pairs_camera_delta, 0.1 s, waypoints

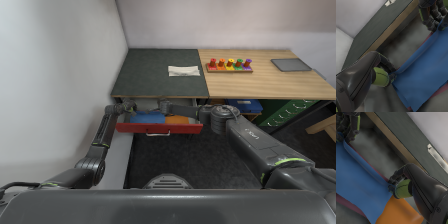R -48 -5 837, -1 51 86, -22 -84 50, 0, tips 15 43 122, 21 57 125, 4 56 125, -13 52 122, -28 54 109. L -239 -6 837, 4 45 89, -27 86 -42, 0, tips 16 -42 122, 20 -57 124, 4 -56 125, -12 -53 122, -27 -55 109. Base. Head 0 54. Camera 1414, 0 -58 -81

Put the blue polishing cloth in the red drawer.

R: position x=+1 y=-2 z=+9 rotation rx=-0.3 ry=+0.1 rz=+0.1 grip=+1 thumb thumb_x=+1 thumb_y=+7 thumb_z=-3 index index_x=+0 index_y=-6 index_z=-2 middle middle_x=+1 middle_y=-2 middle_z=-1 ring ring_x=+0 ring_y=+1 ring_z=+0 | L: position x=-1 y=-1 z=+11 rotation rx=-0.5 ry=-0.2 rz=+0.0 thumb thumb_x=+0 thumb_y=-8 thumb_z=-3 index index_x=+0 index_y=+6 index_z=-2 middle middle_x=+0 middle_y=+0 middle_z=-1 ring ring_x=+0 ring_y=-1 ring_z=+0 little little_x=+0 little_y=-1 little_z=+0 | base forward=+0 left=+0 turn_left=+0.0 | head pan=-0.4 tilt=+0.0
